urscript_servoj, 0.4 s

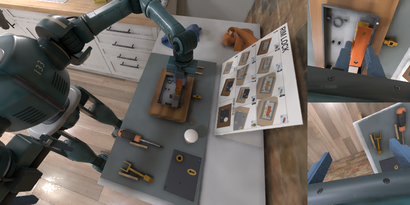R joints 110 41 -70 116 -61 111 -97, 329 -145 296, 0 1 -100, 0 100 1, 110. L joints 105 61 -105 96 -83 88 133, 471 340 115, 0 1 -100, 99 15 0, 27. Torso joints 381. Base. Camera 577 -42 656, -27 39 -88, 89 44 -7
servoj([1.9125, 0.7177, -1.2212, 2.0261, -1.0569, 1.9355, -1.6883]) # right
rq_move(0) # right
servoj([1.8357, 1.0668, -1.8364, 1.6837, -1.4512, 1.5309, 2.3143]) # left
rq_move(192) # left
set_torso([0.381])
set_base([0.000, 0.000, 0.0000])

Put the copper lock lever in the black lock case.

servoj([1.7949, 1.0684, -1.8469, 1.6914, -1.4768, 1.4835, 2.3479]) # left
rq_move(255) # left
set_base([0.000, 0.000, 0.0002])
